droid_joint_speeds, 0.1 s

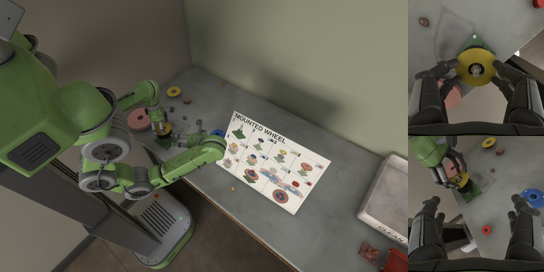R joints 32 -32 44 99 165 161 139, 362 -154 189, 17 76 -62, 82 -46 -33, 126, tips 18 -74 147, 18 74 147, -18 74 147, -18 -74 147. L joints -30 -40 73 74 51 -136 121, 353 40 124, 0 0 -100, -76 -65 0, 61, tips 18 38 147, 18 -39 146, -18 -39 147, -18 40 146. Torso joints 837. Base. Camera 21 -627 1017, 38 42 -82, 65 -76 -8

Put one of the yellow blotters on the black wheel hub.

[0.00, 0.00, 0.00, 0.00, 0.00, 0.00, 0.00, 0.00, 0.000, 0.000, 0.000, 0.000, 0.000, 0.000, 0.000, 0.000, 0.000, 0.000, 0.000, 0.000, -0.01, 0.10, -0.25, -0.01, -0.19, 0.28, -0.18, 0.52, 0.000, 0.000, 0.000, 0.000, 0.000, 0.000, 0.000, 0.000, 0.000, 0.000, 0.000, 0.000, 0.000, 0.000, 0.000, 0.00]
